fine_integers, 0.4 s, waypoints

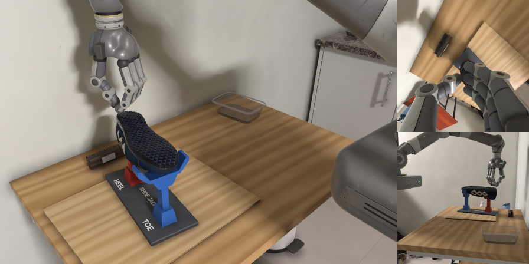R 661 294 234, -1 0 -100, -79 -62 0, 3, tips 0 -14 175, 30 11 178, 0 13 178, -30 13 178. Base. Camera -90 613 588, 70 -52 -49, -60 -80 -1
66130,29387,23375,28228,-13782,-156,276,0,-1353,17548,3034,1061,17831,0,1253,17820,-3034,1282,17818,0,0,0

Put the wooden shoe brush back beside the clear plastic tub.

66113,29393,23430,28218,-13763,-168,1865,0,-2553,17705,3034,-619,17111,0,1726,17725,-3034,-416,17120,0,0,-3
